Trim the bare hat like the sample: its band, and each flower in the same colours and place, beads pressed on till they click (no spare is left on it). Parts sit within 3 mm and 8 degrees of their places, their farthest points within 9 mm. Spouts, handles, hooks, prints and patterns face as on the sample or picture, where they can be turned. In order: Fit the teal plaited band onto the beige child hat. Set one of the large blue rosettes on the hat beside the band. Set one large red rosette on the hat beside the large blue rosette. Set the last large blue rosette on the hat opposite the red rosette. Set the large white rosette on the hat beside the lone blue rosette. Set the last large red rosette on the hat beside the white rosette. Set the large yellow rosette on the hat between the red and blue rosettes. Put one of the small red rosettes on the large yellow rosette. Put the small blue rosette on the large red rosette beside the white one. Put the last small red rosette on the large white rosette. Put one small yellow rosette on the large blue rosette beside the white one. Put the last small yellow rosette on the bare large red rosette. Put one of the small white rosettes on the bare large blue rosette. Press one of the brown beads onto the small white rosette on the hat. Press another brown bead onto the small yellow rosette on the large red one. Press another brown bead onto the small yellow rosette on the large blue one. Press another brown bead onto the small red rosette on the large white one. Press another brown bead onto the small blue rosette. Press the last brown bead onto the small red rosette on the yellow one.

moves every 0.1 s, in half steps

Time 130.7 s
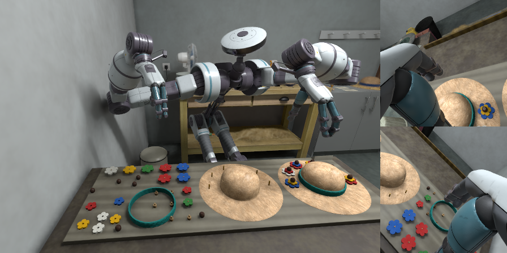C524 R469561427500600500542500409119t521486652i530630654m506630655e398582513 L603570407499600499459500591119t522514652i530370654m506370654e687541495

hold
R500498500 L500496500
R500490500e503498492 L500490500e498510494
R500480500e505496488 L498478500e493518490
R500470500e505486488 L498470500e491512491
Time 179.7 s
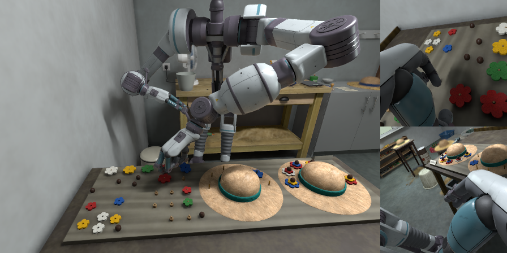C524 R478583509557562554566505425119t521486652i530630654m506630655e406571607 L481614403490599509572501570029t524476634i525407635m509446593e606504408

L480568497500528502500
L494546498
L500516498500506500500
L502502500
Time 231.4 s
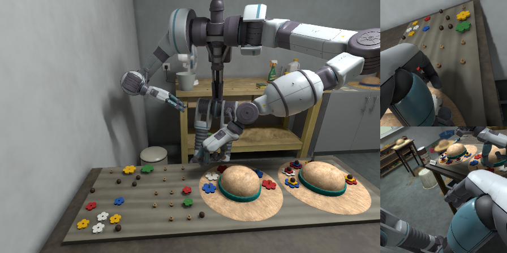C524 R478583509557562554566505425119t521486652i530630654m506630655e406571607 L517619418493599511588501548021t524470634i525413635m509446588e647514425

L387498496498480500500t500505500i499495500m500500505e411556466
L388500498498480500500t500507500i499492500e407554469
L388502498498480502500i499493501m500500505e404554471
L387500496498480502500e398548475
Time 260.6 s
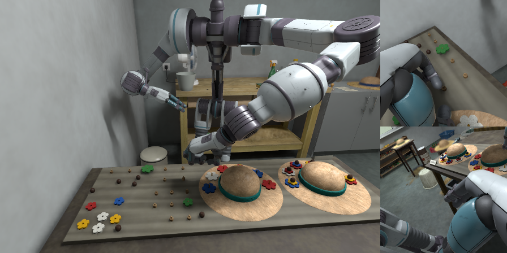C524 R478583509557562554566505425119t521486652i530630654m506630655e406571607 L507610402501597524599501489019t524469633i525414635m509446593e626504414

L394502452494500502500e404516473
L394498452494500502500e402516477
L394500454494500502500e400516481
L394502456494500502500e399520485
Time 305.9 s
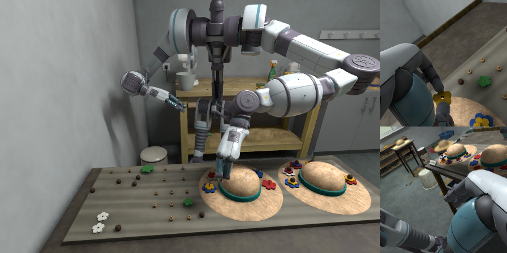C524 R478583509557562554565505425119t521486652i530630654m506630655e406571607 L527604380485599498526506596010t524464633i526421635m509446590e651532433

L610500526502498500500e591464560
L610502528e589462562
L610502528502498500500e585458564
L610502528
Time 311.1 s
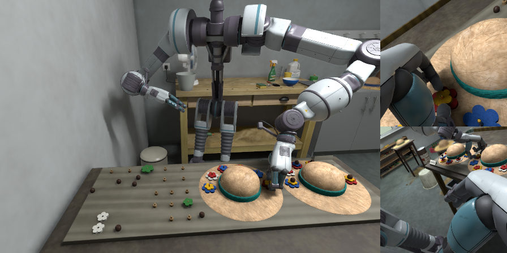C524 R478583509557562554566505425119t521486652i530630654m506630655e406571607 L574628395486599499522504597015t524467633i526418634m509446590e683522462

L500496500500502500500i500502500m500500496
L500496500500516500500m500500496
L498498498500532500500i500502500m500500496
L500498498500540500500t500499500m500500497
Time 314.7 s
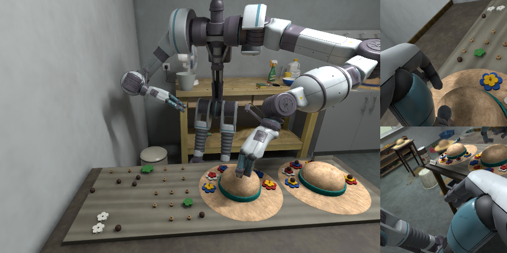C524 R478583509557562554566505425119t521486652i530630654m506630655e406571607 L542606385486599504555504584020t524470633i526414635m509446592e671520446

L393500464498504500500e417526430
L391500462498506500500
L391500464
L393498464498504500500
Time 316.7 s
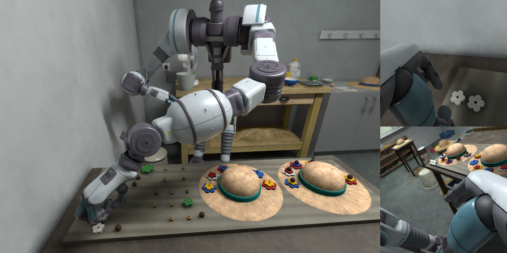C524 R478583509557562554566505425119t521486652i530630654m506630655e406571607 L438615351487599507567503574020t524470633i526414635m509446592e564534415

L475574490496502502500e444536528
L494548494
L502522498498500500500
hold
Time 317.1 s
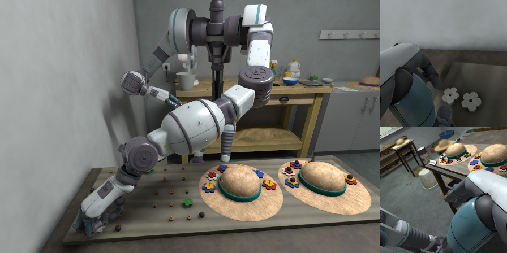C524 R478583509557562554566505425119t521486652i530630654m506630655e406571607 L435625349487599506568505573020t524470633i526414635m509446592e556539419

hold
L490504501
L480502499
L476504500
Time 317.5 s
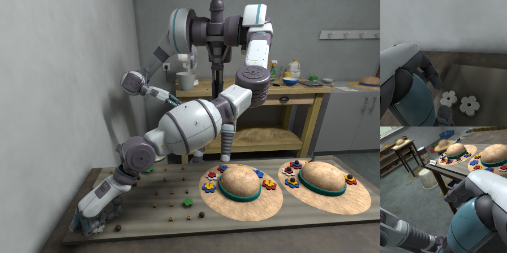C524 R478583509557562554566505425119t521486652i530630654m506630655e406571607 L432625349487599506568505573020t524470633i526414635m509446592e553539420

L482508499
L490516501
L498520500
L500524500
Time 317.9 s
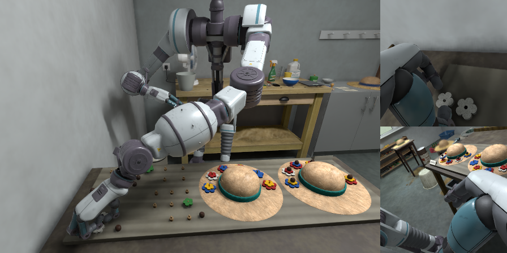C524 R478583509557562554566505425119t521486652i530630654m506630655e406571607 L430629350487599506568505573020t524470633i526414635m509446592e549541422

L498520500
L500512500
hold
hold
hold
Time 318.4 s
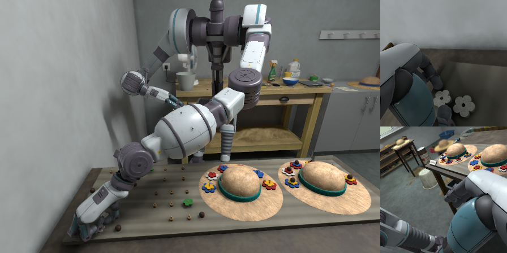C524 R478583509557562554566505425119t521486652i530630654m506630655e406571607 L430631350487599506568505573019t524470633i526414635m509446592e548542423

Lt500497501i500504500
L500504498t499496501i500505500
Li500505500
L500504498t499496500
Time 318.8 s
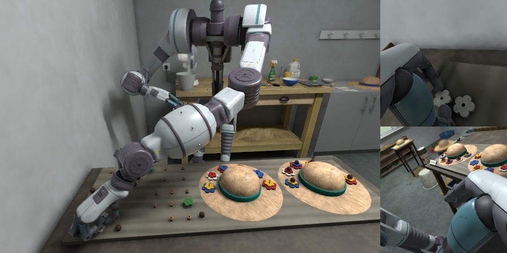C524 R478583510557562554566505425119t521486652i530630654m506630655e406571607 L430630350487599506568504573016t524468634i526419635m509446592e548542423

Lt500496500i500502500
Lt500496500i500501500
Lt500498500
Lt500499499i500502499m500500499
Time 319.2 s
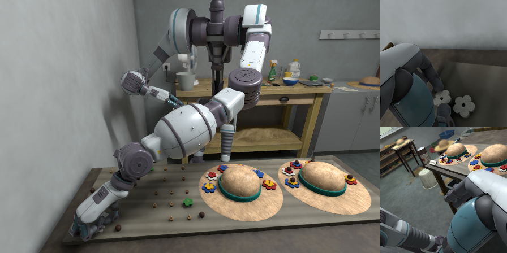C524 R478583510557562554566505425119t521486652i530630654m506630655e406571607 L430630350487599506568504573013t524466633i526420635m509446592e548542423

Lm500500496
Lt500498499i501503499
Lm500500496
Lm500500496
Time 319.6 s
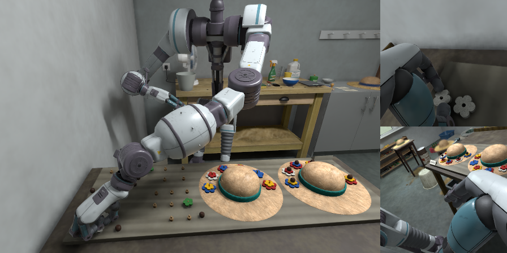C524 R478583509557562554566505425119t521486652i530630654m506630655e406571607 L430631350487599506568505573012t524465633i527421635m509446588e548542423

L500500500m500500496
L500492500i500503499
L500480500t500499500
L500466498i499500500
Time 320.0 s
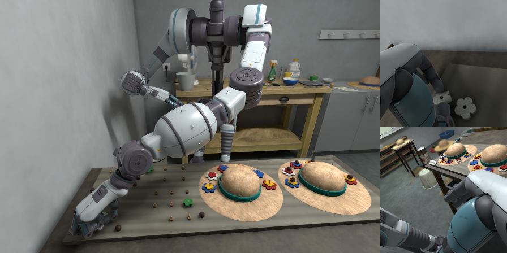C524 R478583509557562554566505425119t521486652i530630654m506630655e406571607 L430628349487599506568505573010t524464633i527423634m509446585e549541422

L500470500t500499500i500499500
L500484502
Lm500500501
hold
hold
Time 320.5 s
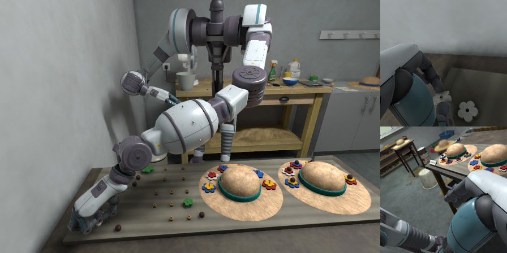C524 R478583509557562554566505425119t521486652i530630654m506630655e406571607 L430625350487599506568505573009t524464632i527422634m509446585e551540421

L500476500500494500500
L502450502500488500500m500500501e524470478
L512422505500482500500e544456469
L529418514502478500500e562460469
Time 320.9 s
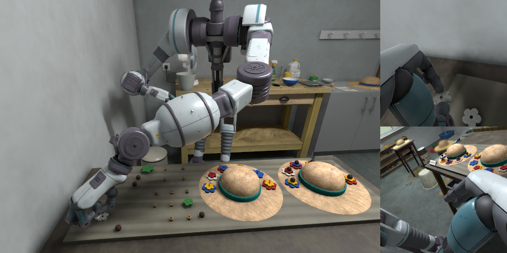C524 R478583509557562554566505425119t521486652i530630654m506630655e406571607 L431616350486599504562505578009t524464632i527422634m509446586e555535417

L558432528502474500500e590474471
L585454540500472500500e611486476
L604480547502472500500
L608488548502474500500
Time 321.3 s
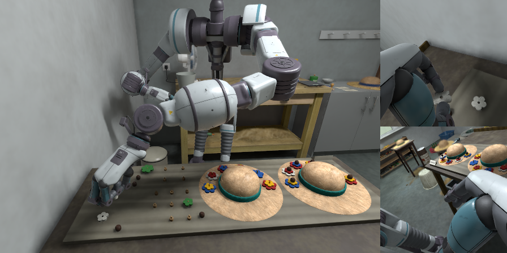C524 R478583509557562554565505425119t521486652i530630654m506630655e407571607 L446605356485599501546506588009t524464632i527422634m509446586e576531413

L608498550502474498500
L606502550502472498500e597508505
L606504550502472498500e591506509
L606502548502472498500e589506512
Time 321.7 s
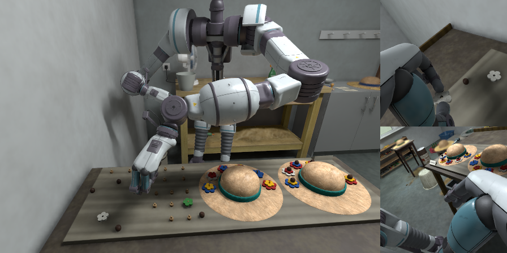C524 R478583509557562554565505425119t521486652i530630654m506630655e407571607 L467604366484599498528506596009t524464632i527422634m509446586e597534414

L608506550504474498500e585510516
L608506550504474498500e584510518
L606502548502472498500e580506522
L606504550502472498500e576506525
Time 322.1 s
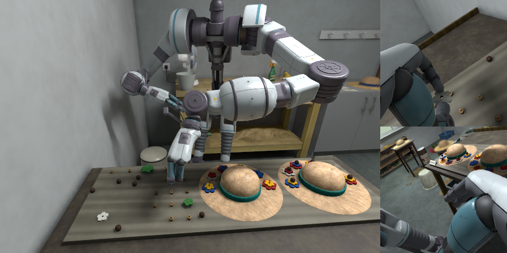C524 R478583509557562554566505425119t521486652i530630654m506630655e406571607 L489604376485599496509506599009t524464632i527422634m509446586e615535418

L606504550502472498500e576506527
L606504550502472498500e574504527
L606504550502472498500e572502529
L606502548502472498500e573500533
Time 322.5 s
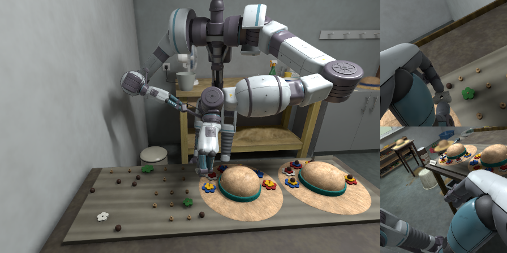C524 R478583509557562554566505425119t521486652i530630654m506630655e407571607 L507604384485599493492506600009t524464632i527422634m509446586e631536423

L606504550502472498500e571500535
L606504550502472498500e569498537
L606504550502472496500e569496537
L608502548502472498500e569492539
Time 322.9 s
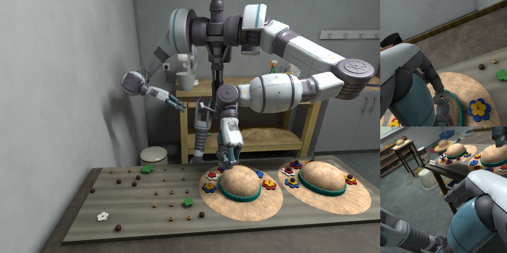C524 R478583509557562554566505425119t521486652i530630654m506630655e407571607 L531604395487599490471506595009t524464632i527422634m509446586e645536431

L606504550504472498500e569490543
L606506550504472498500e567490545
L604510549502472498500e564488548
L604524549502472498500e562490548
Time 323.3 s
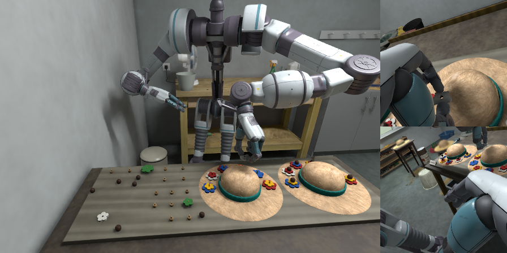C524 R478583509557562554566505425119t521486652i530630654m506630655e406571607 L553605405488599488452505588009t524464632i527422634m509446586e660533441

L595540543502472498500e552496546
L585558540502474498500e539506541
L558568526502478498500e516518527
L533568514500482498500e499526512
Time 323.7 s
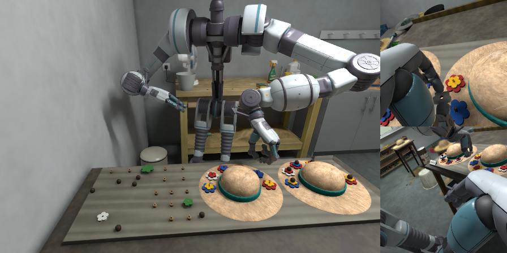C524 R478583509557562554566505425119t521486652i530630654m506630655e406571607 L570615413491599487438504578009t524464632i527422634m509446586e668534449

L510544505500490498500
hold
hold
hold
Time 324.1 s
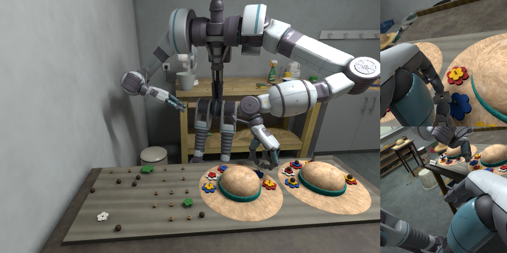C524 R478583509557562554566505425119t521486652i530630654m506630655e406571607 L571620414492599487434505575009t524464632i527422634m509446586e667536449

L492504497497504508500
L481508493493506517500
L481514491493508519500
L485516493493506517500
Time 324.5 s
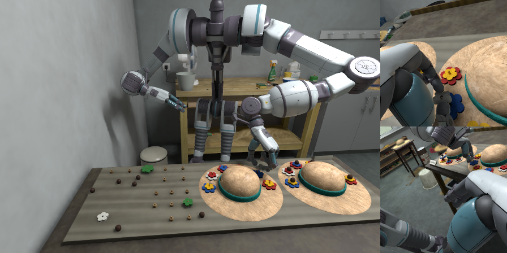C524 R478583509557562554566505425119t521486652i530630654m506630655e406571607 L568622412484597484437502577009t524464632i527422634m509446586e669536451

L494518496495504510500
L500516498
L502512498
L502510500
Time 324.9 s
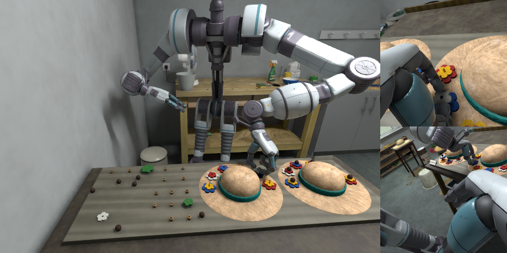C524 R478583509557562554566505425119t521486652i530630654m506630655e406571607 L567625411479596482438501578009t524464632i527422634m509446586e670537452

hold
hold
hold
L498500500
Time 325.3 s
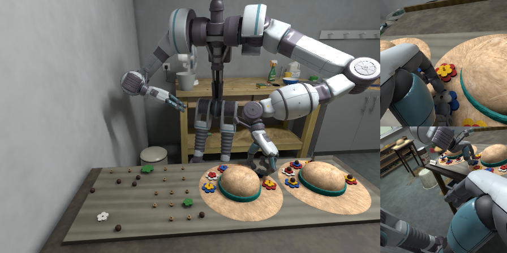C524 R478583509557562554566505425119t521486652i530630654m506630655e406571607 L567626412479596482438501578009t524464632i527422634m509446586e670537453

Lt500502501i500498501m500500502
L498500502t500504501i499494501m500500505
Lt500506501i499492501m500500506
hold
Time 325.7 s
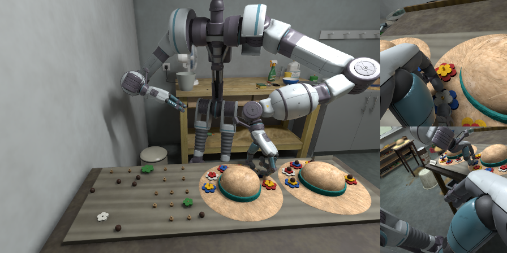C524 R478583509557562554566505425119t521486652i530630654m506630655e406571607 L567626412479596482438501578014t524466633i526419635m509446590e670537453

hold
hold
hold
hold
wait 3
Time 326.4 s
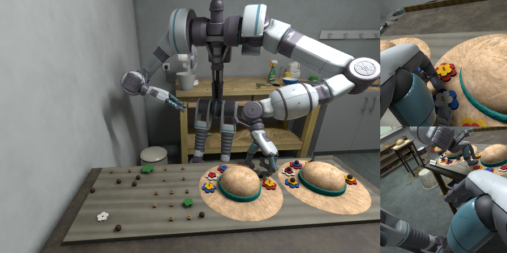C524 R478583509557562554566505425119t521486652i530630654m506630655e406571607 L567626412479596482438501578020t524470634i526414635m509446593e670537453

L500504498507494487500
L500506496512490475500
L498506496512492477500
hold
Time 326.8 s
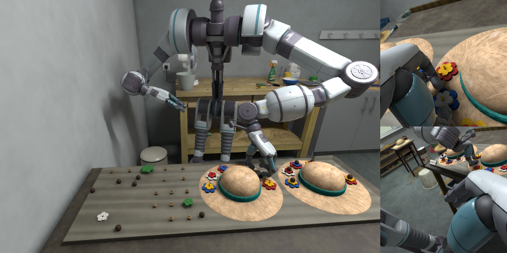C524 R478583509557562554566505425119t521486652i530630654m506630655e406571607 L567627412490599487435504576020t524470634i526414635m509446593e664541448

hold
hold
L500500502
hold
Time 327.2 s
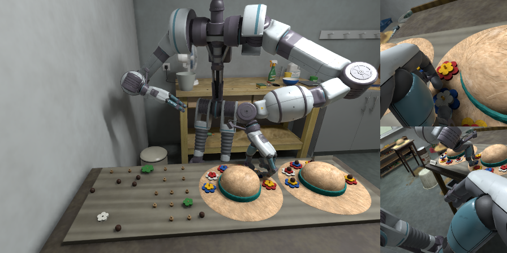C524 R478583509557562554566505425119t521486652i530630654m506630655e406571607 L568627412492599488434504575020t524470634i526414635m509446593e663541448

hold
hold
hold
L500500500
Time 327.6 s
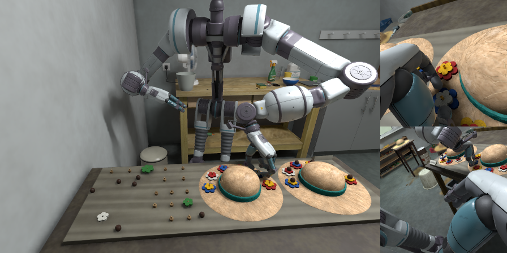C524 R478583509557562554566505425119t521486652i530630654m506630655e406571607 L567627412492599488434504575020t524470634i526414635m509446593e663541448

hold
hold
L500504500t500496500i500504500
L500506500t500494500i500505500e498496496
L500506500i501505500
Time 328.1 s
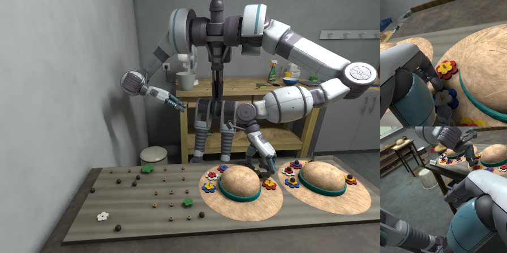C524 R478583509557562554566505425119t521486652i530630654m506630655e406571607 L567627412492599488434504575017t524468634i526416635m509446593e663541448

Li501504500
Lt500503500i500501500
Lt500502499i500502499m500500499
L500500500m500500496
